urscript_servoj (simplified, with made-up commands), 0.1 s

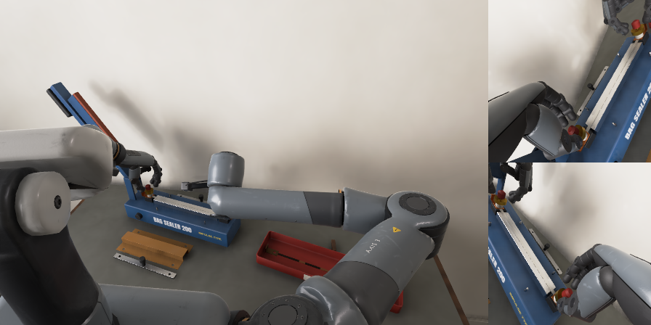R joints 76 66 -72 133 51 -75 81, 529 -55 125, 4 2 -100, 99 15 5, 24, tips 17 26 124, 25 67 125, 6 67 125, -13 40 65. L joints 43 65 -30 116 71 -68 9, 599 184 127, 9 3 -100, -75 66 -5, 24, tips 17 -27 124, 25 -67 125, 6 -67 125, -13 -40 65. Torso joints 531. Camera -93 -185 673, 83 9 -55, 10 -99 -2
right: servoj([1.3222, 1.1455, -1.2502, 2.3137, 0.8946, -1.3167, 1.4140])
right: rq_move(191)
right: set_thumb([0.017, 0.026, 0.124])
right: set_index([0.025, 0.067, 0.125])
right: set_middle([0.006, 0.067, 0.125])
right: set_ring([-0.013, 0.040, 0.065])
left: servoj([0.7431, 1.1366, -0.5265, 2.0254, 1.2381, -1.1915, 0.1534])
left: rq_move(192)
left: set_thumb([0.017, -0.027, 0.124])
left: set_index([0.025, -0.067, 0.125])
left: set_middle([0.006, -0.067, 0.125])
left: set_ring([-0.013, -0.040, 0.065])
set_torso([0.531])

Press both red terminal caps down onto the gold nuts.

right: servoj([1.3264, 1.1467, -1.2453, 2.3139, 0.9024, -1.3195, 1.4115])
right: rq_move(195)
right: set_middle([0.006, 0.066, 0.125])
right: set_ring([-0.013, 0.040, 0.066])
left: servoj([0.7480, 1.1375, -0.5238, 2.0248, 1.2428, -1.1962, 0.1535])
left: rq_move(196)
left: set_index([0.025, -0.066, 0.125])
left: set_ring([-0.013, -0.040, 0.066])
